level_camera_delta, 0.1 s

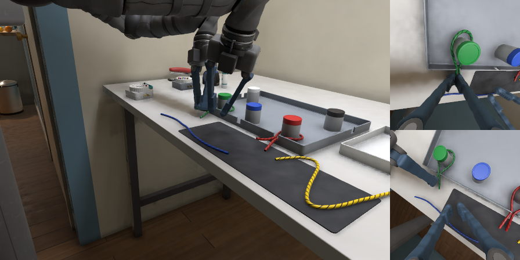R 61 182 595, -13 93 34, 92 23 -30, 13. L 23 213 712, -3 94 -33, 53 -27 -81, 1. Camera 1042, 1 38 93, 100 -2 0

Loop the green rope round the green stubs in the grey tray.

R500500500500500500500 L493503515502535495499
